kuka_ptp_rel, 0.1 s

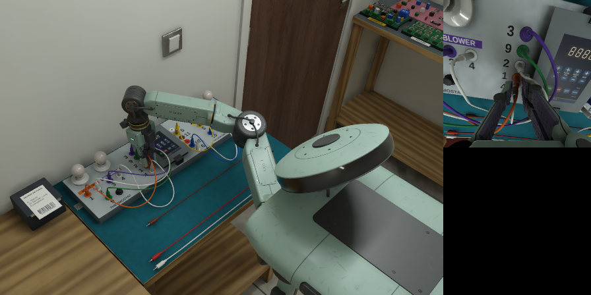R joints 38 108 -86 78 -70 104 31, 776 19 926, -13 -2 -99, 18 -98 0, 18. Torso joints 584. Base. Camera -166 676 2112, 48 -52 -70, -70 -71 5

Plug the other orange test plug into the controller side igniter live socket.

PTP_REL {A1 -0.10, A2 0.40, A3 0.25, A4 -0.32, A5 0.30, A6 0.40, A7 -0.06}
GRIP(26.2)
